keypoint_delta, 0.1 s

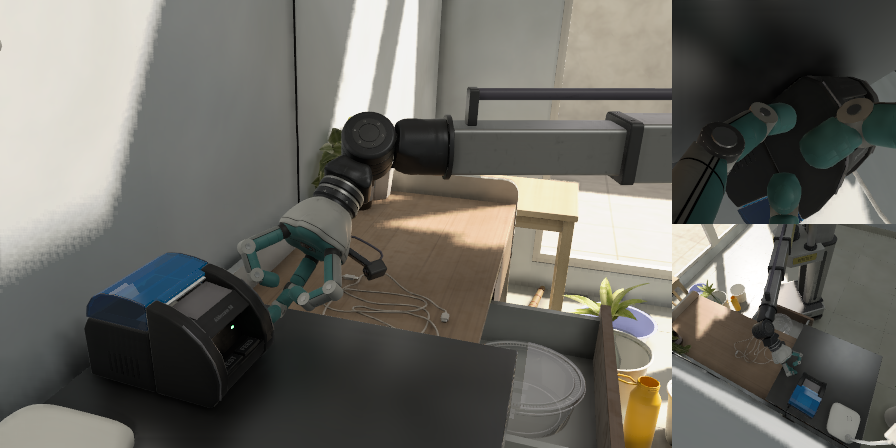R -75 358 630, -47 64 -60, -5 -70 -71, 9, tips 0 0 147, 17 9 109, -16 10 108. Camera 487, 0 37 93, 100 0 0

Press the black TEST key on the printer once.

R526498485477496519482494509t500500500i500500500m500500500
